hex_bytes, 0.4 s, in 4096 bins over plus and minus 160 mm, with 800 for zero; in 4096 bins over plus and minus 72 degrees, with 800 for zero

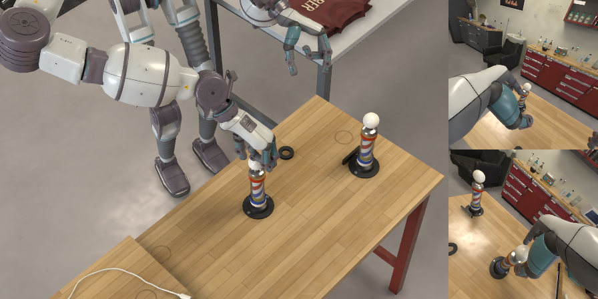R -2 1355 1087, -1 100 -1, 84 0 -54, 36, tips 21 19 153, 21 97 155, 9 54 92. L 151 1251 1316, 1 70 -71, -100 0 -1, 39, tips 21 -17 153, 21 -99 155, 9 -54 92. Base. Camera 1565, -5 77 64, 100 6 0

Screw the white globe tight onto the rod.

7FC8108007F77FD5DAB27800800800800800800800800800800800800800800800AAE800800800800800800800800800800800800
